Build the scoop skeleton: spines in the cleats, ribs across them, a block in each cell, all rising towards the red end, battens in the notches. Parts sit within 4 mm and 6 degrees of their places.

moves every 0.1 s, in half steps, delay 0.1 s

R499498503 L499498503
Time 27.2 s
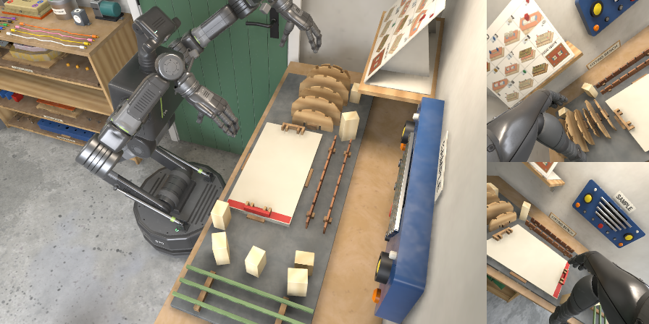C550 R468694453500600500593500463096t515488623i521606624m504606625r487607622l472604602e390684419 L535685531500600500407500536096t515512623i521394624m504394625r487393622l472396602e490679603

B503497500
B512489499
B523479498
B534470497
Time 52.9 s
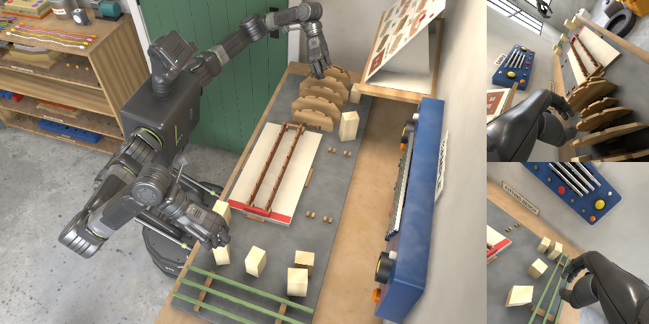C550 R467707366503600499592496462015t515532624i524562625m507562625r490540566l479539560e382709374 L559723544537592487524504597018t515470625i524437625m506436626r490459566l478461559e497714614

L516510524504518494500
L507510512503510497500
hold
hold
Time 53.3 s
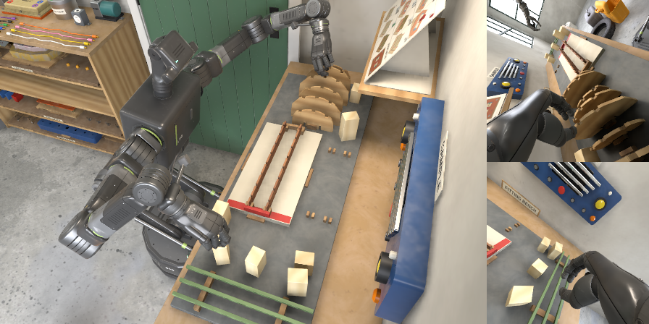C550 R467707366503600499592497462015t515532624i524562625m507562625r490540566l479539560e382709374 L563724549539591484538500592018t515470625i524437625m506436626r490459566l478461559e499714613

hold
L498516501
L498536501t500497500i500502501m500503500
L499546503t500496499i500501500m500502499
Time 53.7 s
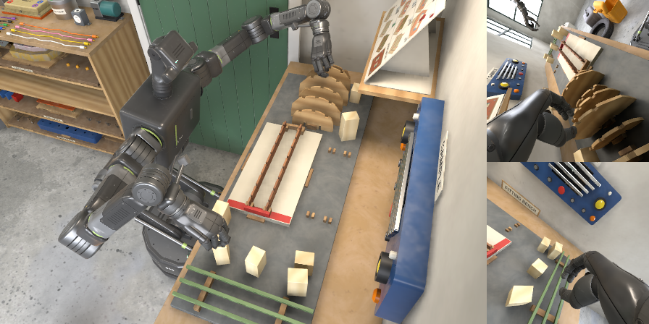C550 R466707366503600499592496462015t515532624i524562625m507562625r490540566l479539560e382709374 L563727548539591484539500592018t515470625i524437625m506436626r490459566l478461559e499715613

L496542501t501492498i500503499m500504498r500500499l501500499
L498524501t500499500i500501500m500502500r500501501l501500500
L498510501m500501501
Lr500500501
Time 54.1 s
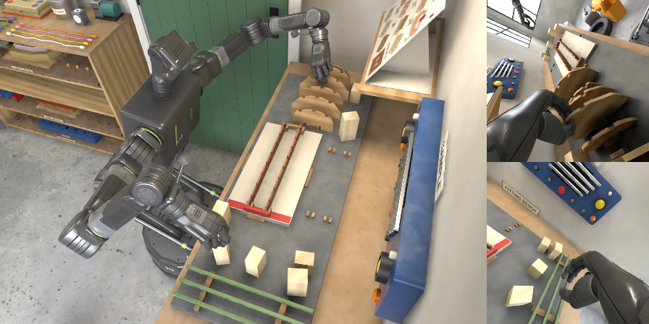C550 R467707366503600499592496462015t515532624i524562625m507562625r490540566l479539560e382709374 L563734549539591484538500592010t515465624i524439625m506440625r490460566l479461559e497717615

Lt500499500i500503500m500502500
Lt500496500i500506500m500505500
Lt500495500i500506500m500505500
Lt500496500i500506500m500505500
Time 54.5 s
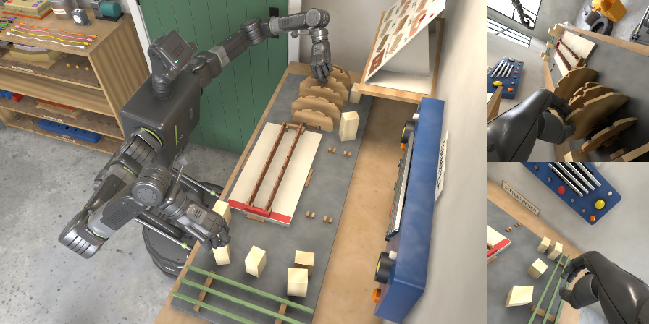C550 R467707366503600499592496462015t515532624i524562625m507562625r490540566l479539560e382709374 L563734549539591484538500592006t515464624i524443626m506443626r490460566l479461559e497718615

Lt500501500i500503500
Lt500496498i499503498m500502498r500500499
L498498501t501490497i499504498m500503498r500500497l500500498
Lt501486496i499505498m500504498
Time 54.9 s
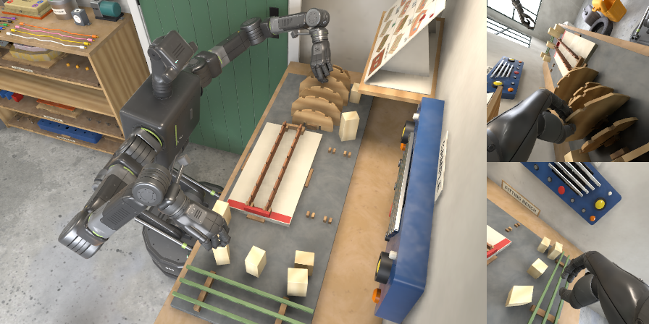C550 R467707366503600499592496462015t515532624i524562625m507562625r490540566l479539560e382709374 L563734549539591484538500592003t515464624i524446626m506445625r490460566l479461559e497718615

Lt501488496r500500497l501500497
Lm499505497r500500497
L498494501i498507497m499506497r500500497l501499498
L498478501r500500497l500500498
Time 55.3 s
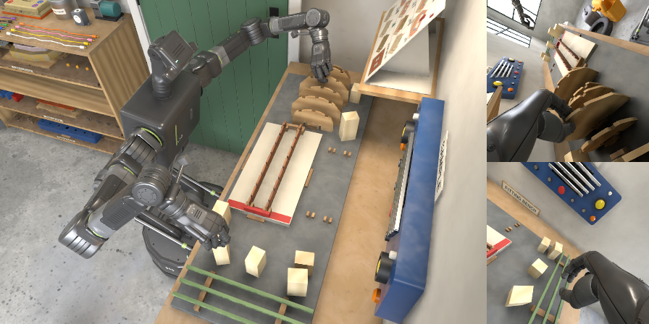C550 R467707366503600499592496462015t515532624i524562625m507562625r490540566l479539560e382709374 L563734549539591484538500592002t515462624i524445626m506445625r490460562l479461556e497718615

L498458501
L498440501t501488496i499506498m500505498r500499497l500500498e512474487
L497426499
L493406492r500499498l500499498
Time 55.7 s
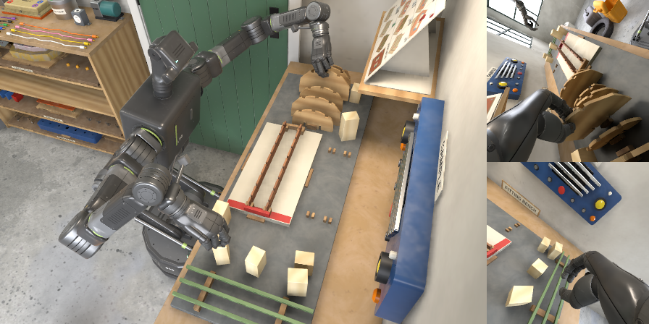C550 R467707366503600499592496462015t515532624i524562625m507562625r490540566l479539560e382709374 L563726549539591484538500592002t515462624i524446625m506445625r490459559l479460553e499715613

L488392481
L478392461r500499498l500499498
L466408442
L455438419e515464468
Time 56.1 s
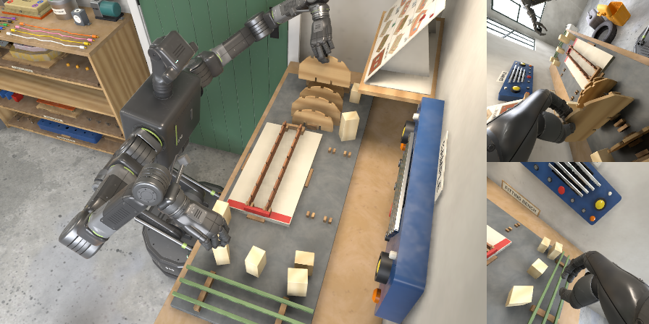C550 R467707366503600499592496462015t515532624i524562625m507562625r490540566l479539560e382709374 L561706544539591484538500592002t515462624i524446626m507445625r490458557l478459551e503708607

L446460403r499498499l500499500e509470475
L443480396
L442490394
L442500392
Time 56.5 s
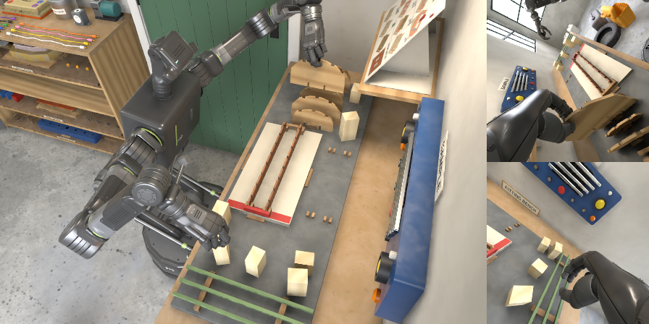C550 R466707366503600499592497462015t515532624i524562625m507562625r490540566l479539560e382709374 L550699525539591485538499592002t515462624i524446626m507445625r490457556l478458551e506701601

L440508393e519488462
Re496494501 L440514395e517486461
L440514395e517482457
L442514394e521480444
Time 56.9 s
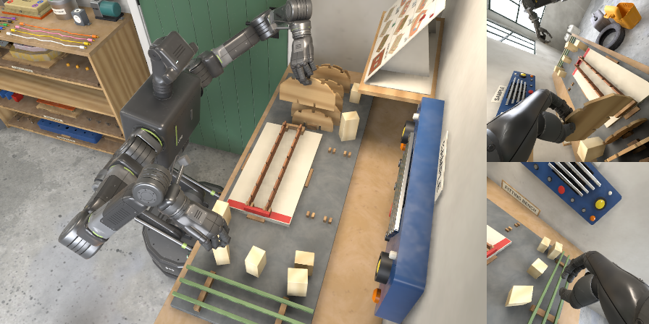C550 R467707366503600499592496462015t515532624i524562625m507562625r490540566l479539560e382709374 L539701503539591485538499592002t515462624i524446626m507445625r490457556l478458551e510699593

L442516394e520480438
L442514394e517476435
L443516396e515476429
L441512396e513476424
